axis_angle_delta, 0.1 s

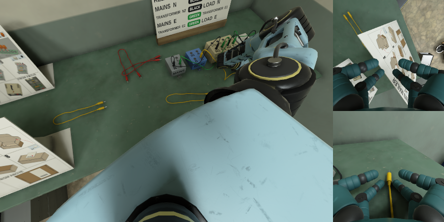R 156 -749 28, -54 -79 -29, -82 57 0, 33, tips 19 -24 109, 19 24 109, -19 17 131, -19 -17 131. L 460 330 328, -1 0 -100, -67 74 0, 32, tips 19 24 109, 19 -24 109, -19 -17 131, -19 17 131. Base. Head -40 68. Camera 97 -38 592, 29 -24 -93, -64 -76 0

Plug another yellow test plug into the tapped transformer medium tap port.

right position: 0.0 0.0 -0.3; rotation: 0.47 -0.77 0.44 0.4; index: 0.0 0.0 0.0; middle: 0.0 0.0 -0.1; ring: 0.0 0.0 0.0
left position: 0.0 0.1 0.0; rotation: -0.97 0.24 0.03 0.1; gripper: 3.2; thumb: 0.0 0.0 0.0; index: 0.0 0.0 0.0; middle: 0.0 0.0 0.0; ring: 0.0 0.0 0.0
base: 0.0 0.0 0.0
